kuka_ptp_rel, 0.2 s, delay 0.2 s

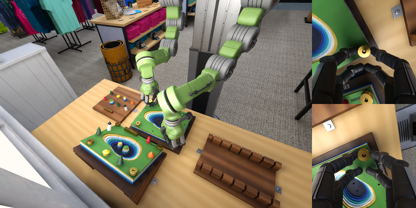R joints -10 -25 67 68 125 141 -26, 443 -136 66, 0 0 -100, -95 32 0, 20, tips 18 -18 147, 18 18 147, -18 11 144, -18 -11 144. L joints -13 25 29 50 133 130 27, 602 82 65, 0 0 -100, 47 88 0, 20, tips 19 18 146, 18 -18 147, -18 -7 143, -18 8 143. Torso joints 757. Base. Camera 873 235 622, -55 -44 -71, -54 83 -10

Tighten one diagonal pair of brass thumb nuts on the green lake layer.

R: PTP_REL {A1 1.01, A2 3.02, A3 -4.52, A4 2.72, A5 -2.25, A6 2.87, A7 19.22}
R: GRIP(5.3)
R: SET_thumb({thumb_x -0.3, thumb_y -1.4, thumb_z 0.3})
R: SET_index({index_x 0.0, index_y 1.2, index_z 0.1})
R: SET_middle({middle_x 0.0, middle_y 0.9, middle_z 0.3})
L: PTP_REL {A1 -0.45, A2 -2.48, A3 3.68, A4 -1.51, A5 0.31, A6 -0.44, A7 -21.74}
L: GRIP(5.5)
L: SET_thumb({thumb_x -0.4, thumb_y 0.9, thumb_z 0.3})
L: SET_middle({middle_x 0.0, middle_y -1.1, middle_z 0.3})
L: SET_ring({ring_x 0.0, ring_y 1.3, ring_z 0.4})
